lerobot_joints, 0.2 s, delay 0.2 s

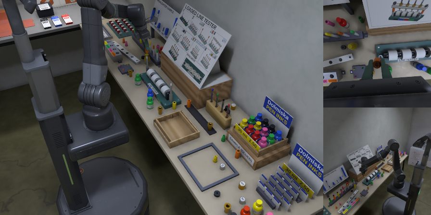R joints -46 21 94 -10 56 51, 444 258 195, 21 1 -98, 0 -100 -1, 19. Torso joints 404. Base. Camera -170 -1174 1088, 33 68 -65, 89 -45 -1
{"j1.pos": -45.9, "j2.pos": 21.3, "j3.pos": 94.2, "j4.pos": -10.2, "j5.pos": 56.1, "j6.pos": 51.1, "grip.pos": 17, "t1.pos": 404.3, "forward.pos": 0.0, "left.pos": 0.0, "turn_left.pos": 0.0}

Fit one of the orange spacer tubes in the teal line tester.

{"j1.pos": -45.5, "j2.pos": 20.2, "j3.pos": 96.9, "j4.pos": -10.4, "j5.pos": 54.7, "j6.pos": 51.0, "grip.pos": 11, "t1.pos": 404.3, "forward.pos": 0.0, "left.pos": 0.1, "turn_left.pos": 0.0}
